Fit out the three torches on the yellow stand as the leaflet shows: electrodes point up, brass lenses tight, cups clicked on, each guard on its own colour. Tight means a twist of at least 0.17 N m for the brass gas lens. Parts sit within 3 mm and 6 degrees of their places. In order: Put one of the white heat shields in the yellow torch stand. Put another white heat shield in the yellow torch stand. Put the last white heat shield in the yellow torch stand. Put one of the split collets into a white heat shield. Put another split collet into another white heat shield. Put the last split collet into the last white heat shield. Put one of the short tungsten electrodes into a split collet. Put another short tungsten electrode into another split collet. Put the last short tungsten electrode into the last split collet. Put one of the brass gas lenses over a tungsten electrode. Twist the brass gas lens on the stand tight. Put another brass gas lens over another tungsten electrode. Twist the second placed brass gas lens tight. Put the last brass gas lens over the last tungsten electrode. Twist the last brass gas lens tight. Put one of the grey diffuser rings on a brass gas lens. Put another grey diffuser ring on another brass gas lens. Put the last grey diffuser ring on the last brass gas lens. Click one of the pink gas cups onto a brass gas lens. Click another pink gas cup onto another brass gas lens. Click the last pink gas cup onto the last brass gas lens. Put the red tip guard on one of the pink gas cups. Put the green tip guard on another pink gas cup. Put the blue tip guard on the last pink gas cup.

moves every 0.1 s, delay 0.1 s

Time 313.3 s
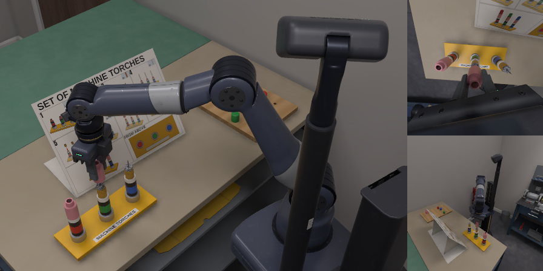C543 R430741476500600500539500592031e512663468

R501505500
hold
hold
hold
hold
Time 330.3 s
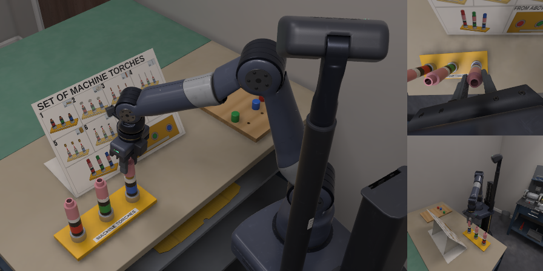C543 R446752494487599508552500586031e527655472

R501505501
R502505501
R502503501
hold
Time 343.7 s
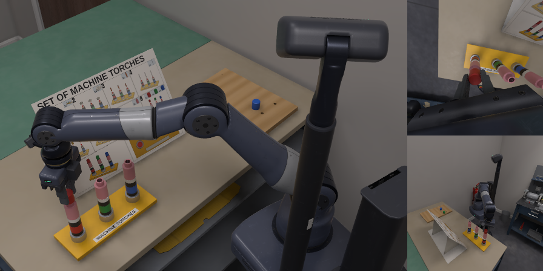C543 R413743459500600500527500596027e498676461

R502503500
R501504500
R501505500
R501505500
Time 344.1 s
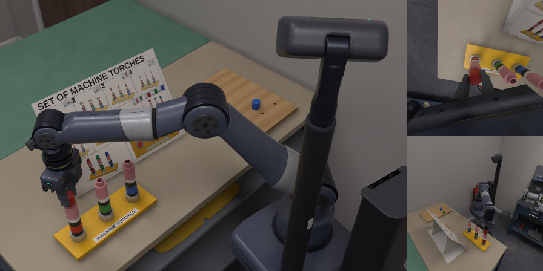C543 R413745459500600500527500596027e498676461

R501504500
R501503500
hold
hold
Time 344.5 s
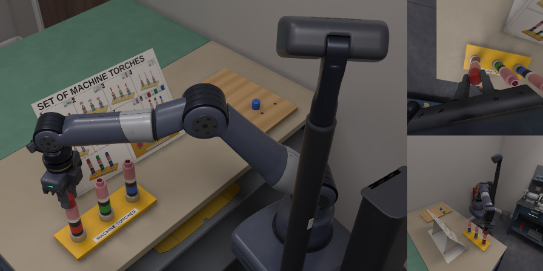C543 R413747459500600500527500596027e497676461

R501502500500500500511
hold
hold
R502498501
R502498501
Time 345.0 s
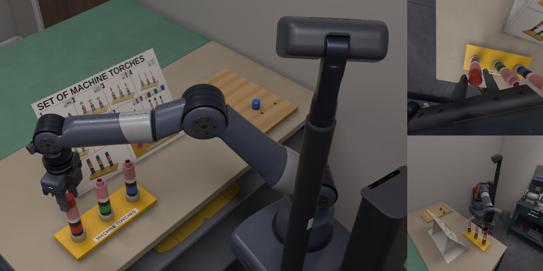C543 R413747459500600500527500596038e497676461

hold
hold
R501495500500500500503
R501486500
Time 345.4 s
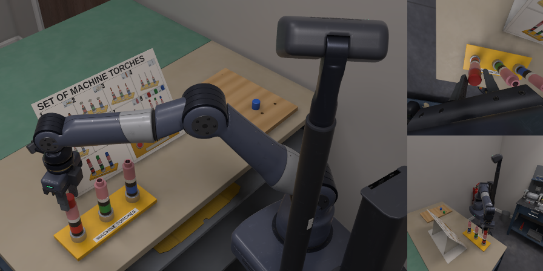C543 R413747459500600500527500596038e498676461

R506477505
R516473516500501500500
R526477527500504500500
R533485535500507500500
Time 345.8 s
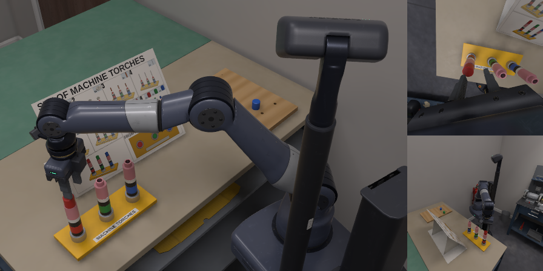C543 R419737466500600500530500595041e504670464

R536494539500509500500
R538500540500510500500
R538503540500511500500
R538504539500511500500
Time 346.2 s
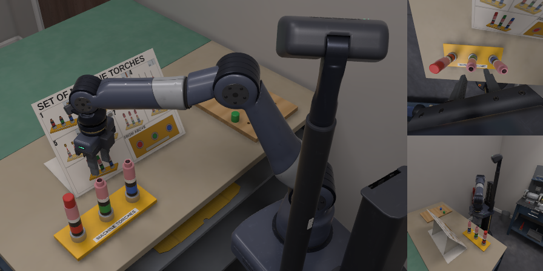C543 R435736483500600500543500590041e518660470

R539506540500511500500
R538508540501510500500
R538509540501510499500
R537509539500510499500
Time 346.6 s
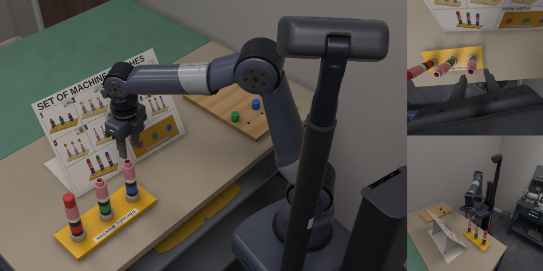C543 R452740500500600500557500582041e529655475

R537510539500510500500
R538512540501510500500
R537512539501510500500
R536512538500510500500
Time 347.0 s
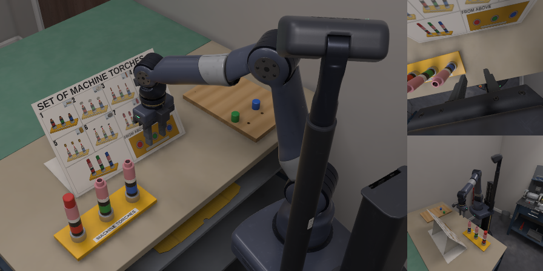C543 R468745517499600500569500572041e536653479

R537512538500510500500
R537513538500510499500
R537514539501510499500
R536514539501510499500
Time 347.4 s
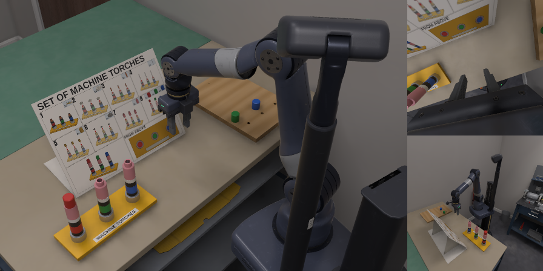C543 R486752536500600500581500559041e541653484

R536514539501510500500
R536515539500510500500
R536516538500510500500
R536516539501510500500
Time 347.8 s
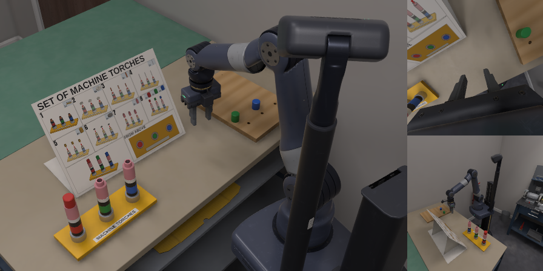C543 R500758551499600499588501548041e543655492

R535516537501510499500
R535517538501510499500
R535518538500509500500
R534518537500506500500
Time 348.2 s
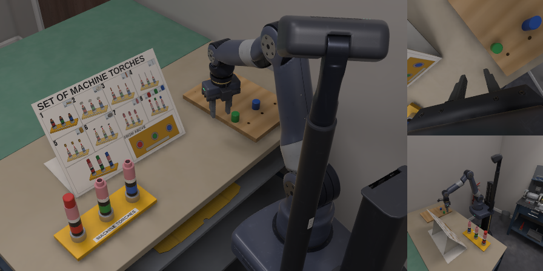C543 R515765567500600500594500535041e545659504

R530517532
R522514522501501499500
R513510512
R505505505501500500500
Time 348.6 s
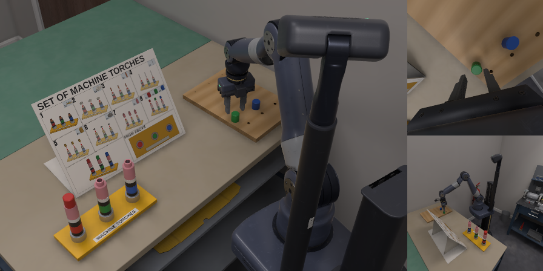C543 R525772578500600500595500532041e547663512

hold
hold
hold
hold
R500502499
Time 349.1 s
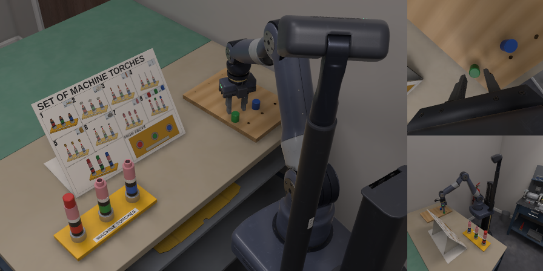C543 R525772578500600500595500532041e547663513

R499507499
R499511500
R500514500
R501513499
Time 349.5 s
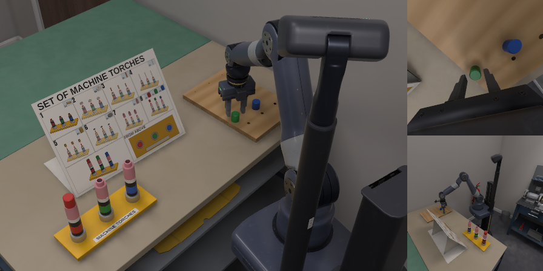C543 R525777578500600500595500532041e546665515

R501509499
R500505499
R500502499
hold
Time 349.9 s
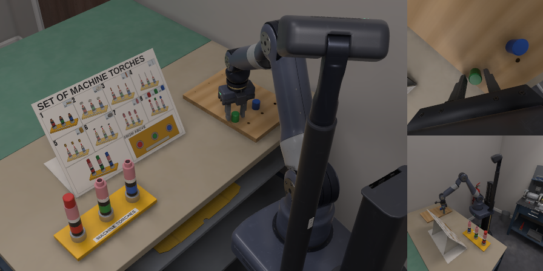C543 R525780578500600500595500532041e546666516

hold
R501499500500500500460
hold
hold
hold
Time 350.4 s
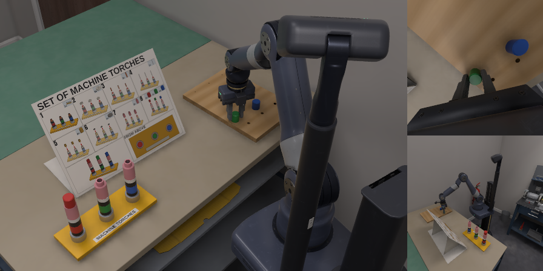C543 R525780578500600500595500532027e546666516

hold
hold
R499496497
R496489494
R489482486500499500500
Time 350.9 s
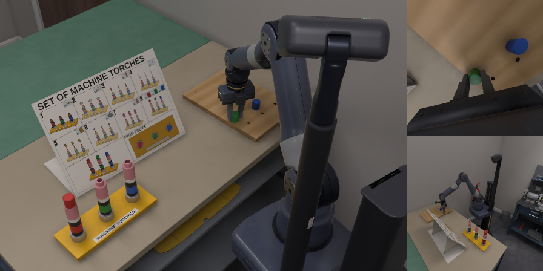C543 R524778577500600500595500532027e546665515

R479478475500495500500
R473477465500492500500
R472479461500491500500
R472480459499491501500
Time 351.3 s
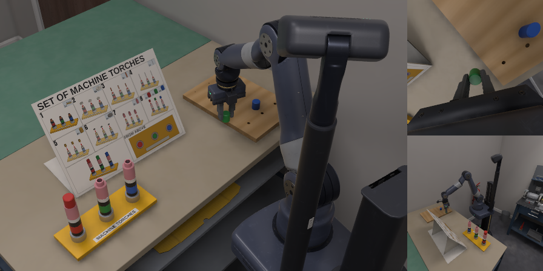C543 R511767562500600501590499543027e544659503

R472481458499491501500
R473482457499490500500
R473482457500490500500
R473483458500490500500
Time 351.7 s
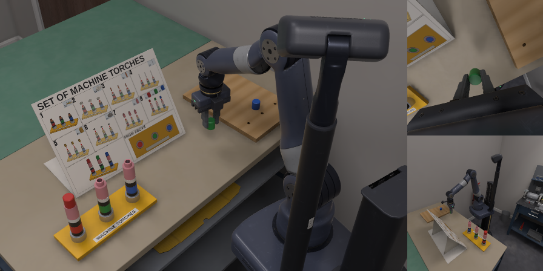C543 R499759543500600501583499556027e543654490

R473483456499490500500
R473484457499490501500
R472485457499490501500
R472485458499490500500
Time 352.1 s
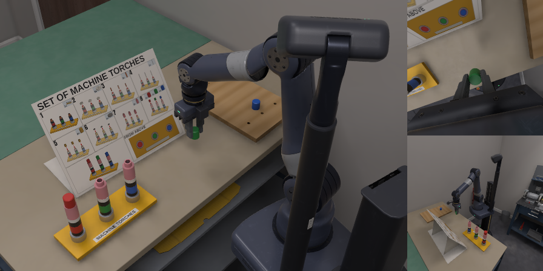C543 R488754527500600501575499566027e544651480

R471485458499490500500
R470486459500490501500
R468486460500490501500
R466486461499490500500
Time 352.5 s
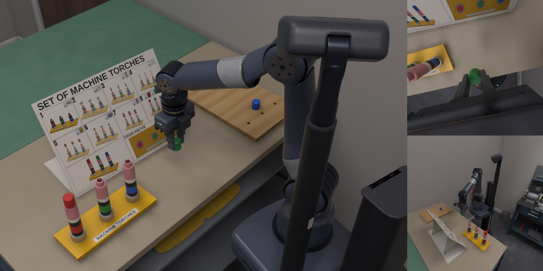C543 R472746506500600501562499578027e542650474

R466487463499490500500
R464487464499490500500
R462487465499490501500
R460489467499490501500
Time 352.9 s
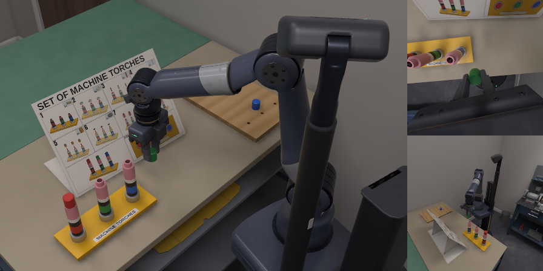C543 R458742492500600500551500586027e534653471

R458490469500490500500
R456491471500491500500
R456494475499494501500
R461497480499496501500
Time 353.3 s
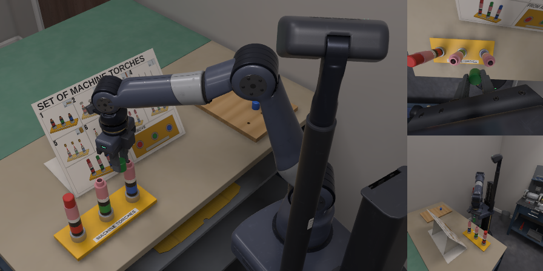C543 R438738480500600500540500592027e520659469

R473502488
R485504494
R495503497
R500501499
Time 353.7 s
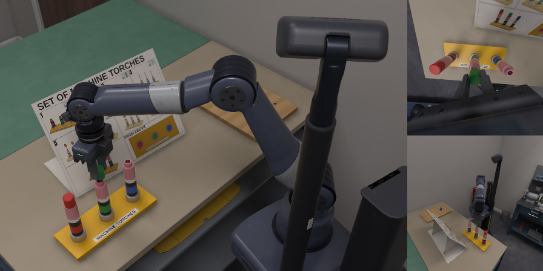C543 R429739476500600500538500592027e513663468

hold
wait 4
R501500501
R500502502
R500503502
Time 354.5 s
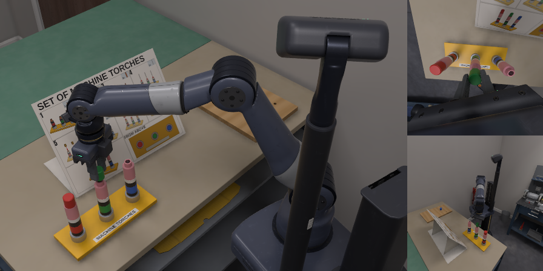C543 R430740476500600500538500592027e513663468

R501504501
R501504500
R501505500
R501505500
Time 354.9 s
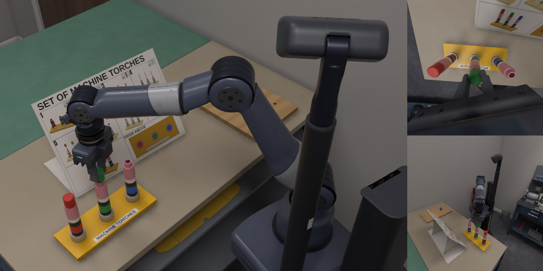C543 R429742477500600500538500592027e512664468

R502504500
R502503500
R501504500
R501505500
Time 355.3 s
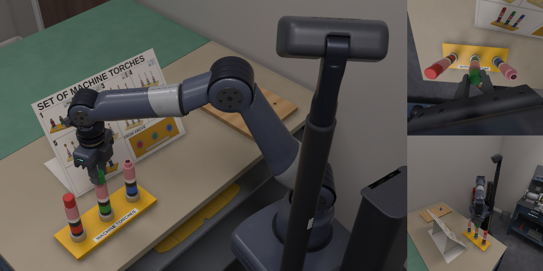C543 R429744477500600500538500592027e512664468

R501505500
R501504500
R501503500
R501502500
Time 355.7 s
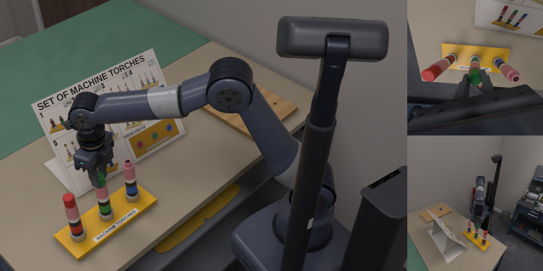C543 R429746476500600500538500592027e511664468

hold
hold
R501502500500500500511
hold
hold
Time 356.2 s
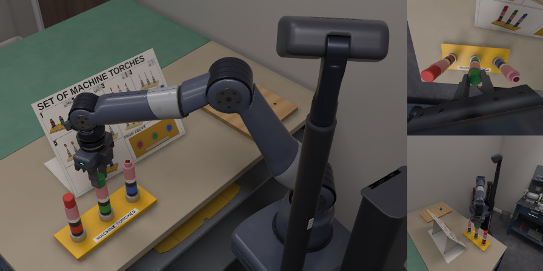C543 R429747476500600500538500592035e511664468

hold
hold
hold
R502494501
R502485501500500500503
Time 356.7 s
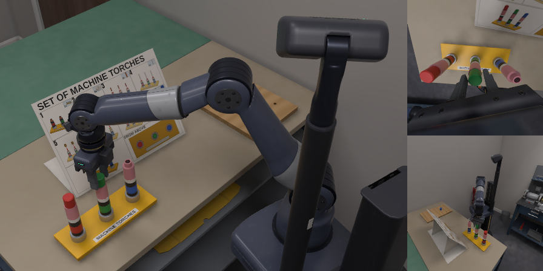C543 R429745477500600500538500592038e511664468

R506478506
R516474516500502500500
R527477527500505500500
R534486535500508500500
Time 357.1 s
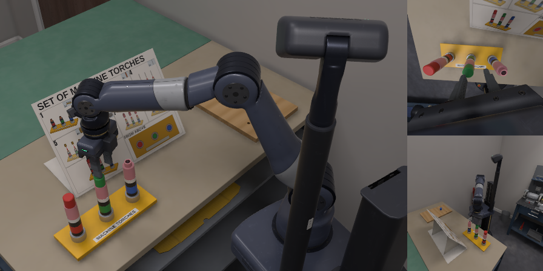C543 R436737483500600500542500591041e518660470

R538494539500510500500
R539499540500510500500
R539503540500511500500
R538506539501511500500
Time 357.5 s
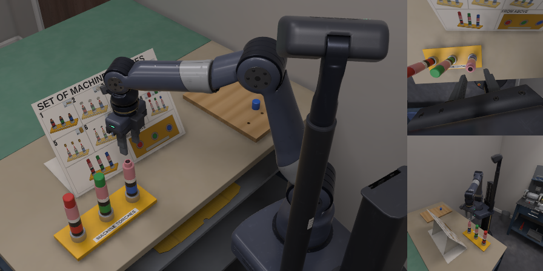C543 R452736500499600500555501583041e531654474

R539507540501511499500
R538507539500511499500
R538509539500511500500
R538510539500510500500
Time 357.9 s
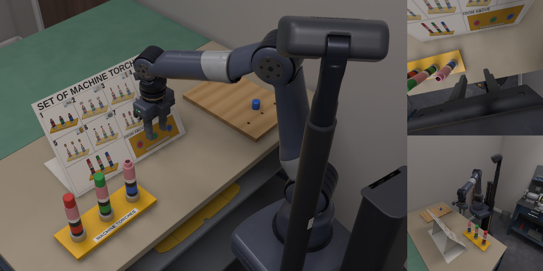C543 R469740517500600500568501573041e539652478

R538511539501510500500
R537511538501511499500
R538512539500511499500
R538513539500511500500
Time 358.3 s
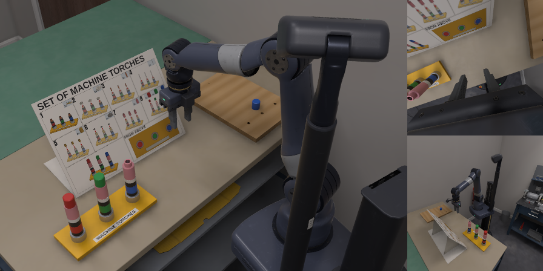C543 R485745534500600499579500561041e543652482

R537513538501511500500
R537513538501510499500
R537513539501510499500
R536514539501511500500
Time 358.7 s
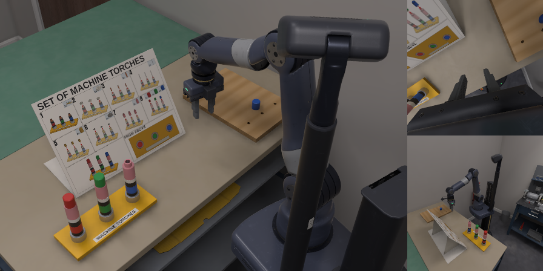C543 R502751551500600500588500547041e546653489

R535514537500510500500
R537515538500510500500
R537516539501511500500
R536516538501511499500
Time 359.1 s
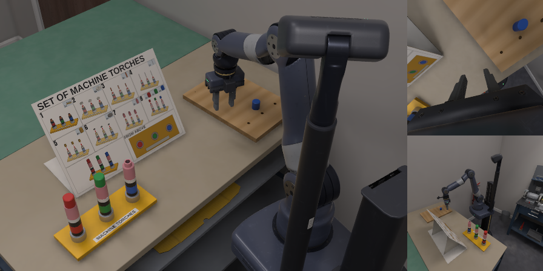C543 R518758568499600500595501533041e548656500

R536516538501510499500
R535516537501510500500
R535517536500509500500
R534519536500506500500
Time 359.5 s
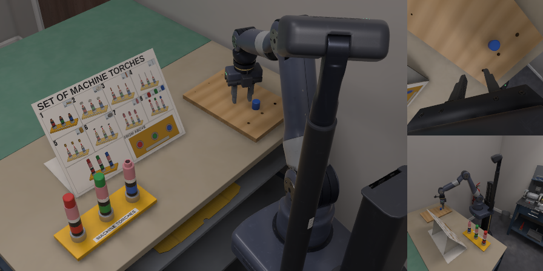C543 R536766586500600499599500517041e551663513

R530518532501503500500
R522514523
R512509512
R505505504
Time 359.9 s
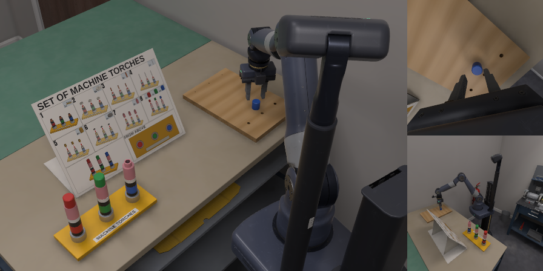C543 R544772594499600500599501515041e555669522

hold
hold
hold
hold
R500502499
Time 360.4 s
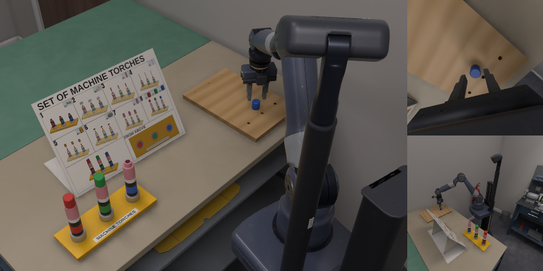C543 R544772594500600500599500515041e555669522

R501507498
R501512498
R501514499
R500513499
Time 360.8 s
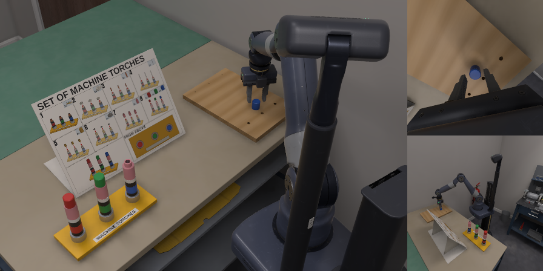C543 R544776594500600500599500515041e555671524

R500508499
R500505499
hold
hold
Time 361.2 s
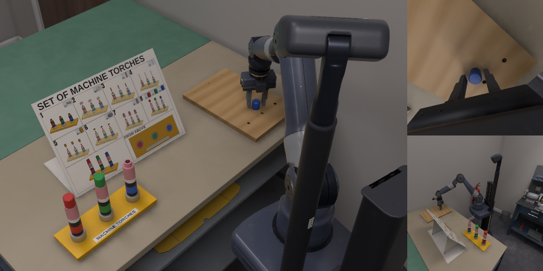C543 R544780594500600500599500515041e554672525

hold
R501499499500500500460
hold
hold
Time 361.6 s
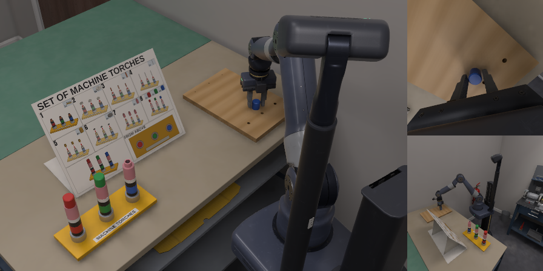C543 R544780594500600500599500515027e554672525

hold
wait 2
R498497498
R494491493
R487485485500499500500
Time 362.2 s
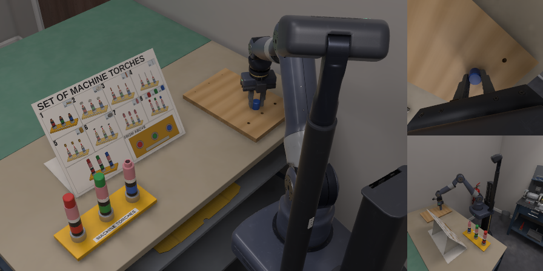C543 R543779594500600500599500515027e554671524

R477481474500495500500
R469480466500492500500
R466480462500491500500
R467481462499490500500
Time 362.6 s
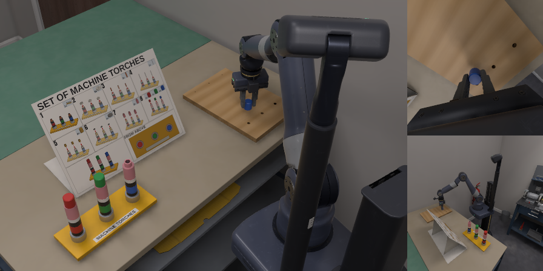C543 R530770580500600501597500525027e550663512

R467482463499490500500
R467482463500490500500
R466482462500490500500
R466483463499490501500
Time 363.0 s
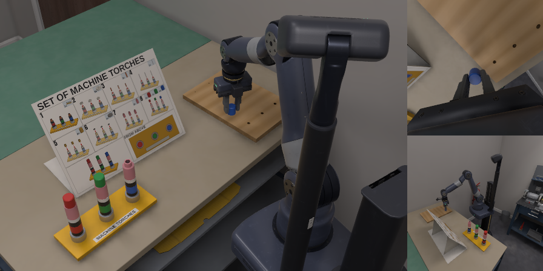C543 R515762564501600501592499540027e546657500

R466484464499490501500
R466484463499490500500
R466484463500490500500
R466484463500490501500
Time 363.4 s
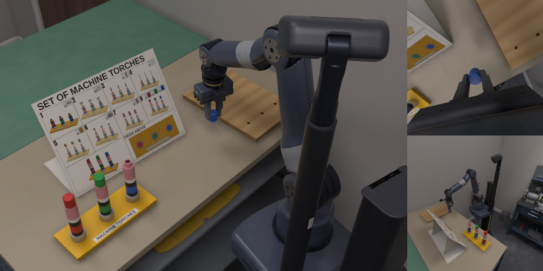C543 R499755548501600501585499553027e544653490

R466484463499490501500
R467485464499490500500
R466485463500489500500
R466485463500490501500
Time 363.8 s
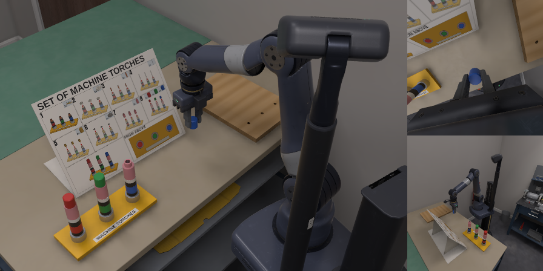C543 R486750534501600501576499564027e542652482

R466486464499490501500
R465486463499490500500
R465487463499490500500
R465487462500490501500
